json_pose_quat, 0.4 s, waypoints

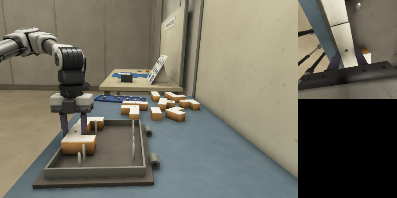R 523 71 59, 0 -1 -100, 100 0 0, 43. Base. Camera 699 -495 316, 8 96 -25, 100 -8 3
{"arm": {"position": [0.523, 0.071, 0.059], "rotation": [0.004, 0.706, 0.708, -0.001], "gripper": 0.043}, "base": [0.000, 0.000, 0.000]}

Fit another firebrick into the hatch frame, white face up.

{"arm": {"position": [0.523, 0.071, 0.053], "rotation": [0.005, 0.706, 0.708, -0.001], "gripper": 0.058}}
